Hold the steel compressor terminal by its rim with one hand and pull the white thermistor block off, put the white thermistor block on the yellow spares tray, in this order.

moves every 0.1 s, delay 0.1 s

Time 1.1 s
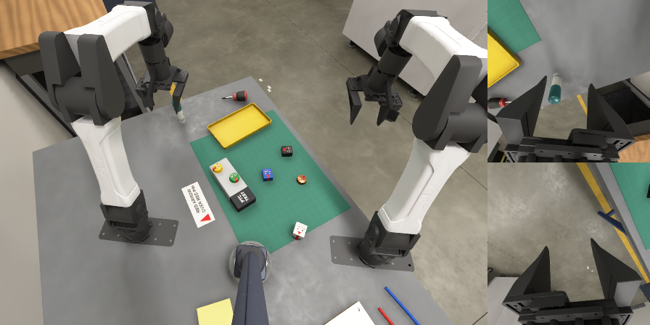C558 R586630364499600496401500511075 L439632378500600497400500510075

hold
L506497500501500500500
L516492500502501499500
L530484498505502498500
L544476496507503497500
L552472491508504497500
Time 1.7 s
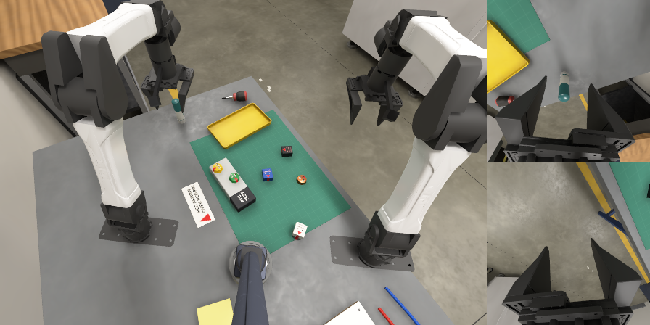C558 R586630364499600496401500511075 L448628378502600501401502512075

L555472488507504496500
L554476482505504496500
L553480478503504496500
L552486473502504496500
L553491469500504497500
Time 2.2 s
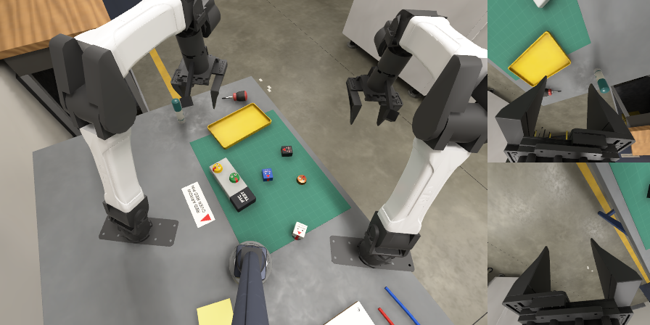C558 R586630364499600496401500511075 L474619369508599508402507519075

L551495466499505498500
L550498463497505499500
L548503460496505500500
L546507458495504500500
L542509455495505501500
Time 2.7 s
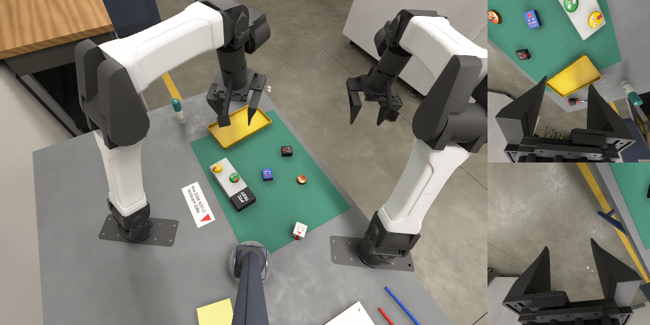C558 R586630364499600496401500511075 L497619352511599503404509527075

L539509453496505502500
L536509450496505502500
L535510448496504502500
L532510448496504503500
L529512447496505503500
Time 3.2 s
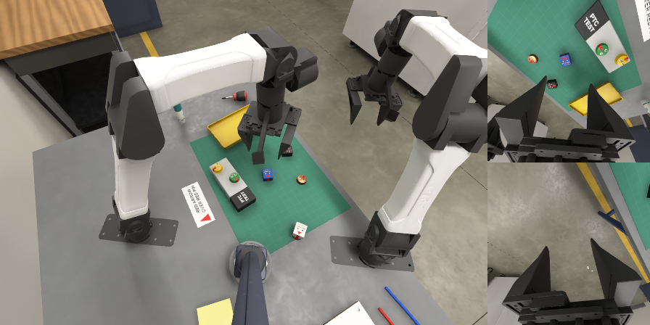C558 R586630364499600496401500511075 L513623329507600496406508534075

L526514448497505504500
L525515449497504504477
L527520450498503504500
L529525453498503505500
L528527460498502505500
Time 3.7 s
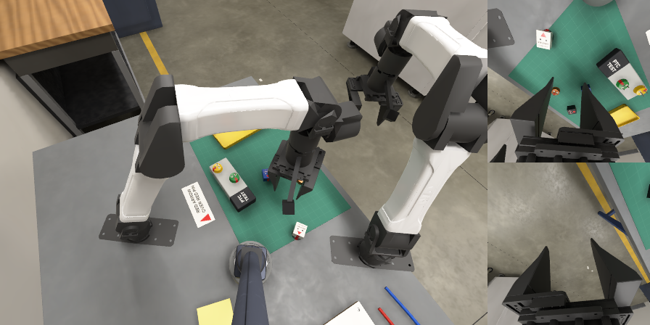C558 R586630364499600496401500511075 L525631306500600491408504539052

L525526470499501504500
L517521479
L512515484500501502500
L508510489
hold
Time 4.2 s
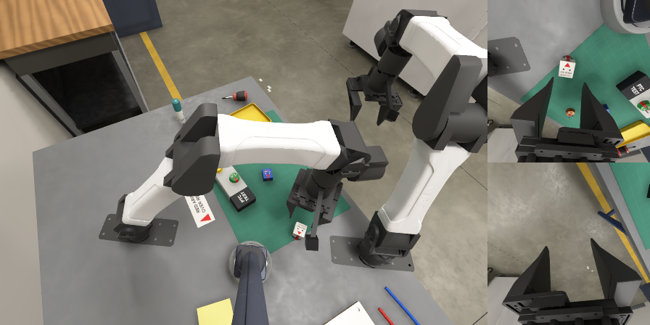C558 R586630364499600496401500511075 L533640296496599491409500541052

hold
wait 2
L499504497498498501500
L498506495496497501500
L497510492495498502500
L497511494496498501500
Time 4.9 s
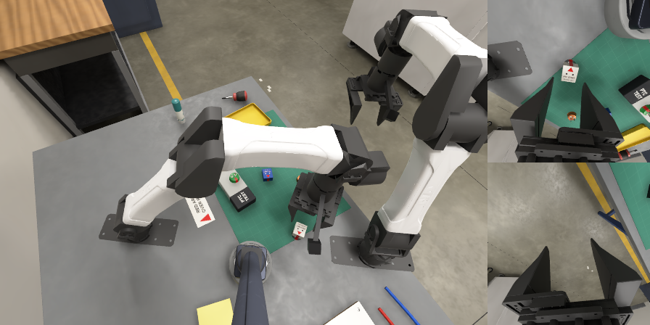C558 R586630364499600496401500511075 L533642294495599488408500539052

L499511496497498500500
L499512498
L500509499499499500500
L501505500
L501502500
